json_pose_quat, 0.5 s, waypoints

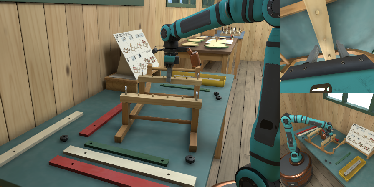R 470 -370 153, 0 0 -100, 6 -100 0, 56. Camera 275 813 482, 27 -91 -33, -96 -28 0
{"arm": {"position": [0.470, -0.370, 0.153], "rotation": [0.001, -1.000, -0.028, -0.001], "gripper": 0.056}}

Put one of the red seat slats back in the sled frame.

{"arm": {"position": [0.476, -0.366, 0.189], "rotation": [0.001, -0.999, -0.033, -0.001]}}
